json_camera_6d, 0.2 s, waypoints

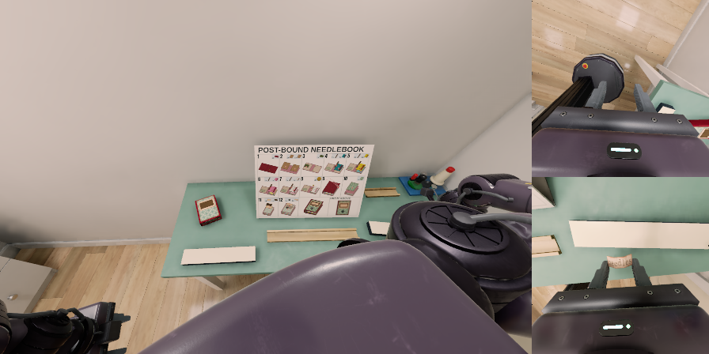R 498 204 614, 0 62 79, 100 -1 1, 41. L -344 376 421, 0 62 78, -30 -75 59, 50. Base. Head -29 52. Camera 1482, 0 -62 -78
{"right": {"position": [0.498, 0.204, 0.614], "rotation": [-0.014, -0.786, 0.618, 1.000, -0.013, 0.007], "gripper": 0.041}, "left": {"position": [-0.344, 0.376, 0.421], "rotation": [-0.953, 0.236, -0.187, -0.302, -0.745, 0.594], "gripper": 0.050}, "base": [0.000, 0.000, 0.000], "head": [-0.498, 0.901]}

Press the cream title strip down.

{"right": {"position": [0.438, 0.202, 0.616], "rotation": [-0.040, -0.785, 0.618, 0.999, -0.033, 0.022], "gripper": 0.041}, "left": {"position": [-0.343, 0.375, 0.420], "rotation": [-0.953, 0.236, -0.188, -0.302, -0.746, 0.594], "gripper": 0.050}, "base": [0.000, 0.000, 0.000], "head": [-0.496, 0.901]}
